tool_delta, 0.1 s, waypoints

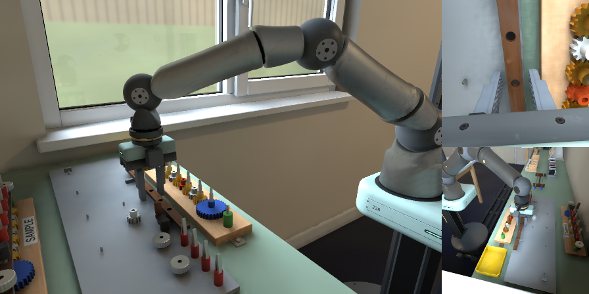R -156 321 609, 0 100 0, 83 0 56, 32. Camera 1143, 0 33 94, 100 0 0

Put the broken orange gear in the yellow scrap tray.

R500501480500500500500
